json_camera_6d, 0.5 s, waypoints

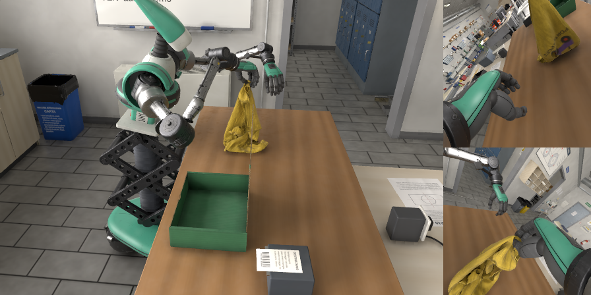R 106 -260 1495, 23 73 64, 75 -55 36, 0, tips 19 52 119, 20 64 126, 4 54 123, -13 53 121, -27 54 109. L 237 -271 1762, 5 94 35, -26 -33 91, 46, tips 15 -16 125, 21 -77 125, 4 -77 125, -13 -78 122, -28 -79 110. Base. Camera 1597, 1 -87 -49
{"right": {"position": [0.106, -0.260, 1.495], "rotation": [-0.619, -0.397, 0.678, 0.751, -0.553, 0.362], "gripper": 0.000, "thumb": [0.019, 0.052, 0.119], "index": [0.020, 0.064, 0.126], "middle": [0.004, 0.054, 0.123], "ring": [-0.013, 0.053, 0.121], "little": [-0.027, 0.054, 0.109]}, "left": {"position": [0.237, -0.271, 1.762], "rotation": [-0.965, 0.133, -0.224, -0.256, -0.327, 0.910], "gripper": 0.046, "thumb": [0.015, -0.016, 0.125], "index": [0.021, -0.077, 0.125], "middle": [0.004, -0.077, 0.125], "ring": [-0.013, -0.078, 0.122], "little": [-0.028, -0.079, 0.110]}, "base": [0.000, 0.000, 0.000]}

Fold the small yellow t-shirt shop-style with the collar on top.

{"right": {"position": [0.131, -0.311, 1.475], "rotation": [-0.635, -0.385, 0.670, 0.711, -0.630, 0.312], "gripper": 0.000, "thumb": [0.021, 0.077, 0.102], "index": [0.020, 0.034, 0.113], "middle": [0.004, 0.047, 0.120], "ring": [-0.013, 0.053, 0.121], "little": [-0.027, 0.054, 0.109]}, "left": {"position": [0.237, -0.271, 1.763], "rotation": [-0.966, 0.131, -0.224, -0.256, -0.335, 0.907], "gripper": 0.046, "thumb": [0.015, -0.018, 0.124], "index": [0.021, -0.077, 0.125], "middle": [0.004, -0.077, 0.125], "ring": [-0.013, -0.077, 0.122], "little": [-0.028, -0.079, 0.110]}, "base": [0.000, 0.000, 0.000]}
